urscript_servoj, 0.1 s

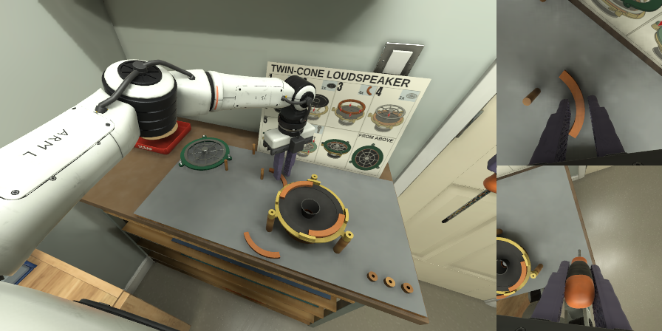R joints 141 51 -117 98 -58 101 71, 416 -286 292, 0 0 -100, -48 -88 0, 29. L joints 95 2 -110 53 -74 78 -90, 569 24 35, 0 0 -100, 66 -75 0, 26. Torso joints 385. Base. Head 15 45. Camera 149 21 476, 68 18 -71, 26 -97 0
servoj([2.4573, 0.8924, -2.0350, 1.7125, -1.0195, 1.7590, 1.2413]) # right
rq_move(197) # right
servoj([1.6622, 0.0291, -1.9120, 0.9226, -1.2893, 1.3631, -1.5705]) # left
rq_move(203) # left
set_torso([0.385])
set_base([0.000, 0.000, 0.0000])
set_head([0.2630, 0.7850])

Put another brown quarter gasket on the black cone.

rq_move(217) # right
servoj([1.6496, 0.0288, -1.9168, 0.9218, -1.2963, 1.3494, -1.5698]) # left
set_base([0.000, 0.000, -0.0002])
